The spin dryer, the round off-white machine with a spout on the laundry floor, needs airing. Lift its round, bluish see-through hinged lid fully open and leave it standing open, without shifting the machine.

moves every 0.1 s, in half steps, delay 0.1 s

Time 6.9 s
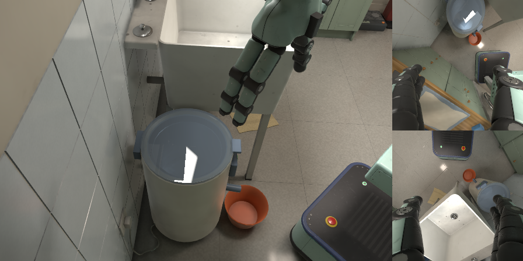C551 R599609459500600500426500432152t500408677i515590678m485590678e687547454 L536596354500600500574500568152t500592677i515409678m485409678e620539329

hold
L501502506500502500500t500496500i500504500m500504500
L500506518500504502500t500493500i500508500m500508500
L499516540500510504500t500490500i500510500m500510500
L499526563501514506500t500489500i500510500m500510500
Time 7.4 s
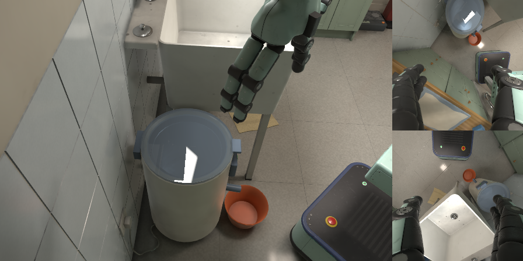C551 R599609459500600500426500432152t500408677i515590678m485590678e687547454 L536597356499600500575500566149t500587677i515416678m485416678e620539329

L501540580499518508500t500491500i500510500m500510500
L504552588499522510500t500493500i500511500m500511500
L506562590499524512500t500494500i500511500m500511500
L508570588500522514500t500494500i500511500m500511500
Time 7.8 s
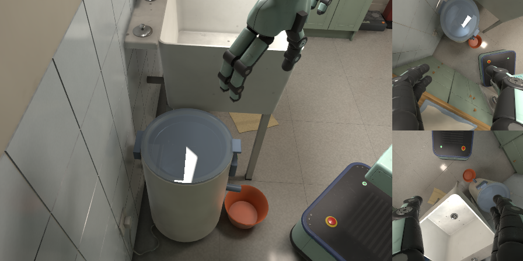C551 R599609459500600500426500432152t500408677i515590678m485590678e687547454 L536606373494600500583506555125t500575677i515428678m485428678e619538331

L511576581500520516500t500493500i500511500m500511500
L515580577500520516500t500493500i500511500m500511500
L516584571500520516500t500492500i500511500m500511500
L516588567498518516500t500492500i500511500m500511500
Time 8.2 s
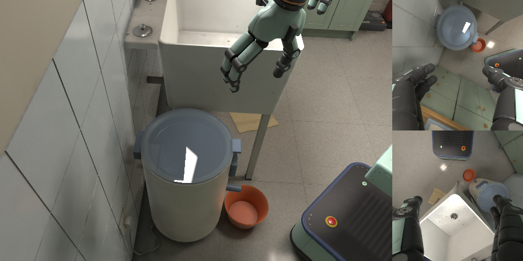C551 R599609459500600500426500432152t500408677i515590678m485590678e687547454 L538622390483599500590515542104t500567677i515441678m485441678e618538334

L517592562498518516500t500491500i500512500m500512500
L519594558498518516500t500491500i500512500m500512500
L520598552498518516500t500491500i500505500m500505500
L520598550498516516500t500491500i500505500m500505500
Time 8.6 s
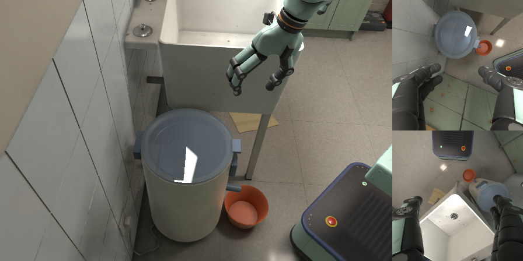C551 R599609459500600500426500432152t500408677i515590678m485590678e687547454 L541642402472596500592526529080t500557677i515455678m485455678e614539339

L519600546496514517500t500491500i500504500m500504500
L521602542496514517500t500490500
L520602536496514517500t500497499i500503499m500503499
L520600532496514517500t500488498i500511498m500511498
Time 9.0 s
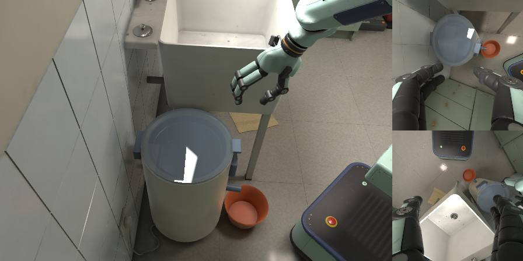C551 R599609459500600500426500432152t500408677i515590678m485590678e687547454 L545663412462592501591538519065t500546677i515459678m485459678e606542349

L520598530498512516500t500498500i500501500m500501500
L521596526498512516500t500496500i500502500m500502500
L521594524496510517500t500502501i500495501m500495501e469538598
L518596520496510517500e473548612
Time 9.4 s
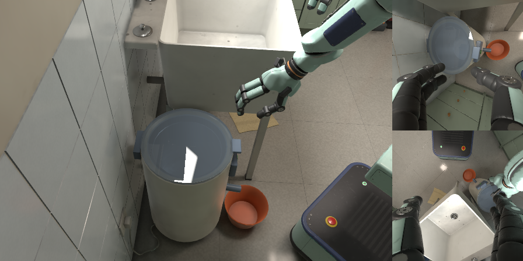C551 R599609459500600500426500432152t500408677i515590678m485590678e687547454 L549683418452588502587548510056t500541677i515463678m485463678e597548365

L518596518494510517500e462564605
L518596514496508517500e443582585
L518598512496508517500e441596579
L517596510496508517500e444604577
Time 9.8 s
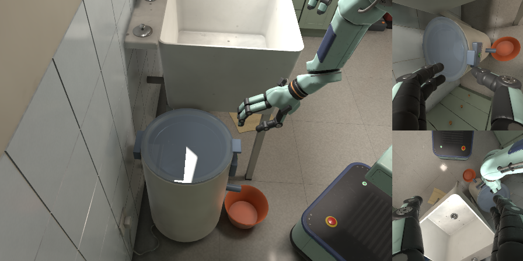C551 R599609459500600500426500432152t500408677i515590678m485590678e687547454 L553703421442582502582558503060t500542677i515460678m485460678e589561386

L517594508498506516500e454610576
L515584504498504514500e470602572
L512568501497504512500e487582562
L508544501499504510500e497556547
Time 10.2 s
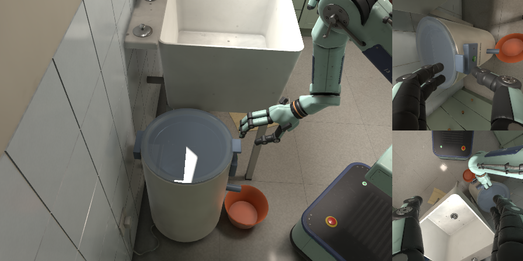C551 R599609459500600500426500432152t500408677i515590678m485590678e687547454 L556721423434576502575566498060t500542677i515460678m485460678e580583401

L504524500
L502510500
hold
L500502500
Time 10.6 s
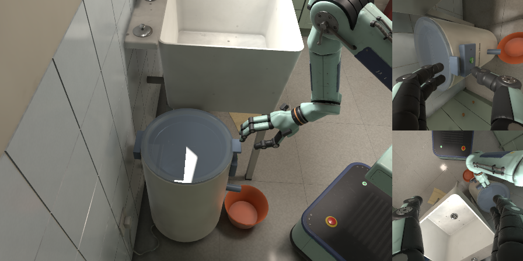C551 R599609459500600500426500432152t500408677i515590678m485590678e687547454 L557726423432573503573568497060t500542677i515460678m485460678e580591408

hold
L500500500
L500500500
L494508499
L486518498
L468526498
L452528500
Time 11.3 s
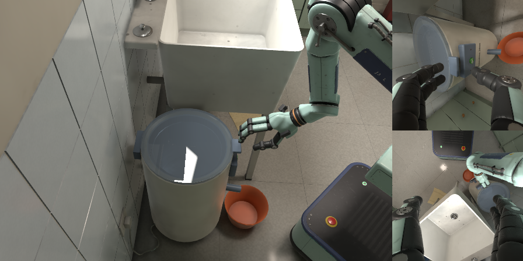C551 R599609459500600500426500432152t500408677i515590678m485590678e687547454 L556728423432573503573568496060t500542677i515460678m485460678e579592408

L446522500
L450512500
L460502501
L470498501
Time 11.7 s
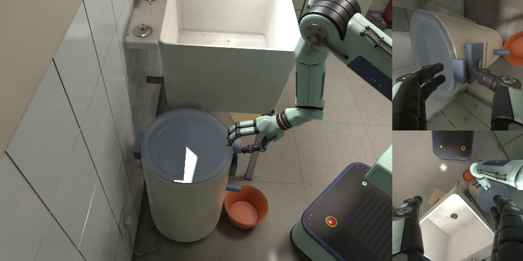C551 R599609459500600500426500432152t500408677i515590678m485590678e687547454 L546733423432573503573568496060t500542677i515460678m485460678e575596404

L482492502
L492482499500500502500
L498464500500498504500
L498448500501498506500t500498499e520458498
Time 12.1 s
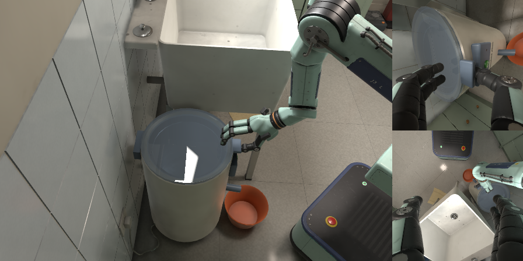C551 R599609459500600500426500432152t500408677i515590678m485590678e687547454 L541731423432573503573568496062t500544677i515460678m485460678e574595402

L496426500501500510500t500497499e527440493
L490406501501500512500e534428482
L482396500499500512500t500497500
L476394501500500514500t500497500
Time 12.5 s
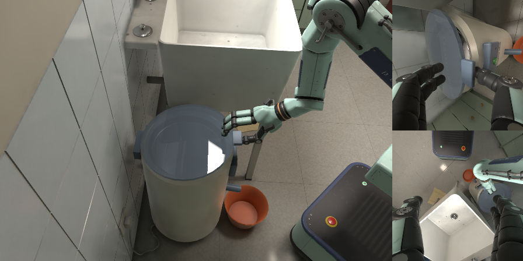C551 R599609459500600500426500432152t500408677i515590678m485590678e687547454 L540717423428569503569573497061t500543676i515460678m485460678e579583400

L472394501500500514500t500497500
L470394501500500514500t500497500
L464396502500498514500
L458400501500498514500
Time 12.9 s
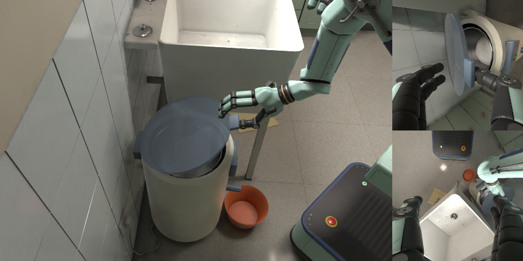C551 R599609459500600500426500432152t500408677i515590678m485590678e687548454 L535695423421562504562579497060t500542677i515460678m485460678e586568391

L452404502500500514500
L446406502502500514500e530458462
L440410503502500514500
L436412503500500516500
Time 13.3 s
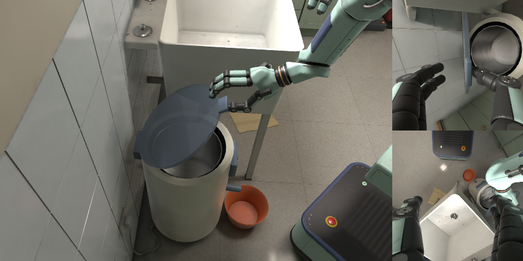C551 R599609459500600500426500432152t500408677i515590678m485590678e687548454 L525674423416554504554584498059t500542677i515460678m485460678e592557382

L428418502500500516500
L422424501500500514500
L418430501502500514500
L416436502502500514500
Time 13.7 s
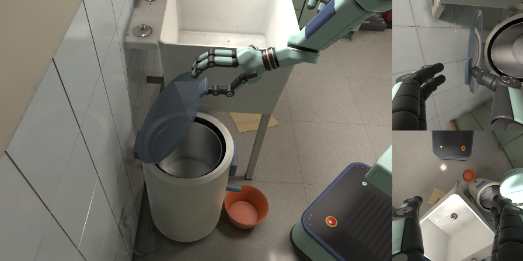C551 R599609459500600500426500432152t500408677i515590678m485590678e687548454 L510657424411545504545589498059t500542677i515460678m485460678e595553375

L410442504502500516500t500499499
L406448503500500516500
L402456503500500516500
L400462504500500514500
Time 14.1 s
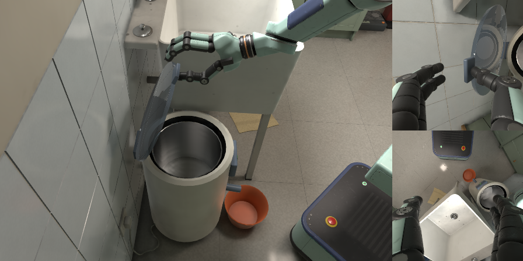C551 R599609459500600500426500432152t500408677i515590678m485590678e687547454 L491644425407536504536593499059t500541676i515460678m485460678e592554374

L400470504502502514500
L402478503502502514500
L418486501501502512500
L436494503501500510500t500500501
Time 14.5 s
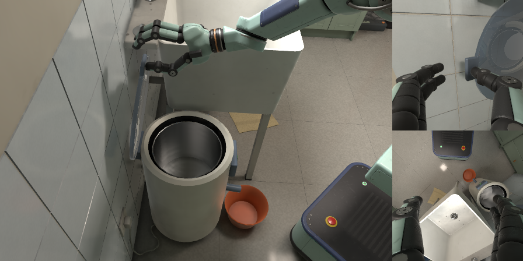C551 R599609459500600500426500432152t500408677i515590678m485590678e687547454 L469637426404527504527596499059t500541676i515460678m485460678e585561377

L456498503501500508500
L470500503501502506500
L480500500t500501500
L486500500
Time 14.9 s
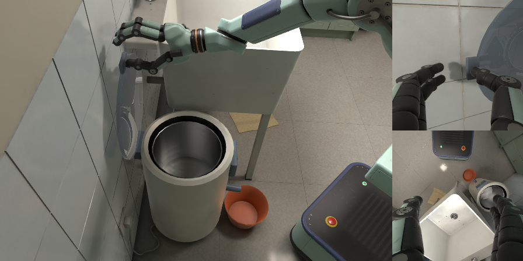C551 R599609460500600500426500432152t500408677i515590678m485590678e687547454 L459636426402522504522598499059t500541677i515460678m485460678e581567379

hold
L496500502
hold
L498500502500500502500
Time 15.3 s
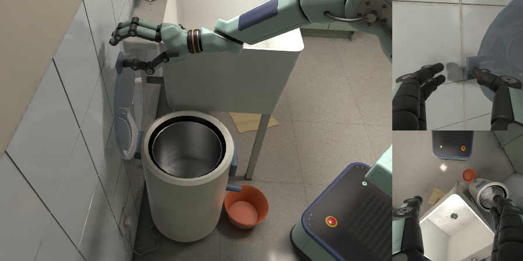C551 R599609459500600500426500432152t500408677i515590678m485590678e687548454 L457636426402522504521598499060t500542676i515460678m485460678e580567379

hold
hold
L508500501t500503501i500496500m500496500
L522498501t500507501i500493500m500493500
L546492501t500510500i500490500m500490500e524474499
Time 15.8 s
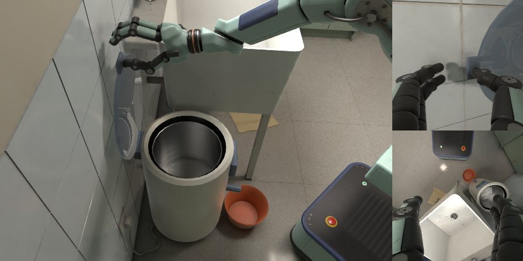C551 R599609459500600500426500432152t500408677i515590678m485590678e687548454 L458636426402521504521598499061t500543677i515459678m485459678e580567379

L568484498t500511500i500489500m500489500
L588482496t500511499i500488500m500488500
L596482495t500511500i500488500m500488500
L592482495t500511500i500488500m500488500
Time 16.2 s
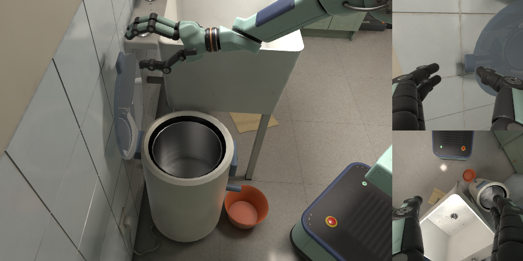C551 R599609460500600500426500432152t500408677i515590678m485590678e687548454 L471633426402521505521598499085t500555677i515447678m485447678e587560377

L580484497t500512500i500488500m500488500
L558490499t500512500i500488500m500488500
L536494500t500513500i500488500m500488500
L516498498t500511500i500488500m500488500
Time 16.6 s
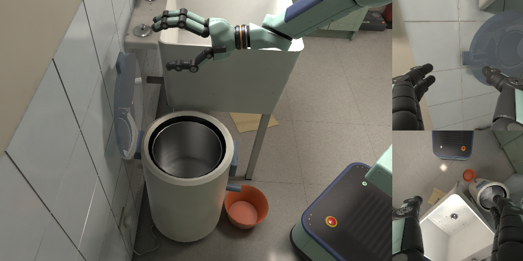C551 R599609459500600500426500432152t500408677i515590678m485590678e687548454 L487630425402520505520598499114t500569677i515433679m485433679e594553373

Lt500511500i500488500m500488500
Lt500510500i500489500m500489500
Lt500511500i500489500m500489500
Lt500509500i500492500m500492500
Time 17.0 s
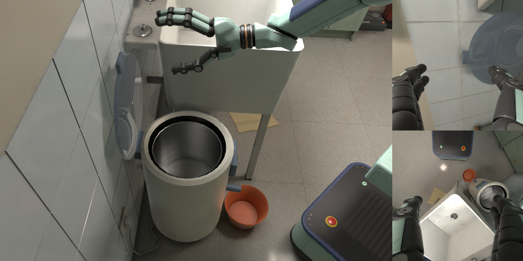C551 R599609459500600500426500432152t500408677i515590678m485590678e687548454 L489630425402521504521598499143t500583677i515418679m485418679e595552373

Lt500505500
Lt500502500
hold
hold
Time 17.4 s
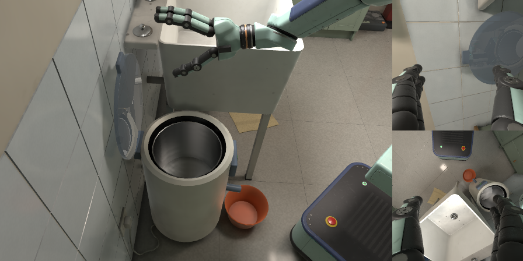C551 R599609459500600500426500432152t500408677i515590678m485590678e687548454 L489630425402521504521598499152t500592677i515410678m485410678e595552373

hold
hold
hold
hold
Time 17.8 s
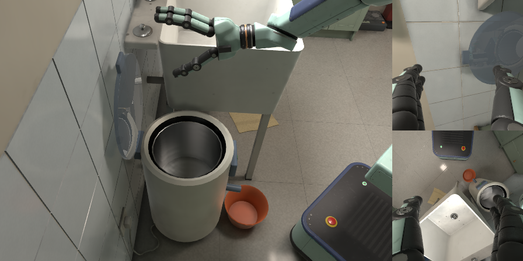C551 R599609459500600500426500432152t500408677i515590678m485590678e687548454 L489630425402521504521598499152t500592677i515410678m485410678e595552373

hold
hold
hold
hold
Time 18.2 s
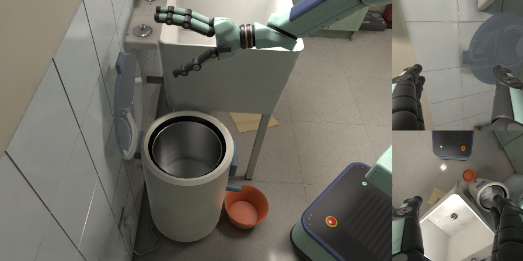C551 R599609459500600500426500432152t500408677i515590678m485590678e687548454 L489630425402521504521598499152t500592677i515410678m485410678e595552373

done
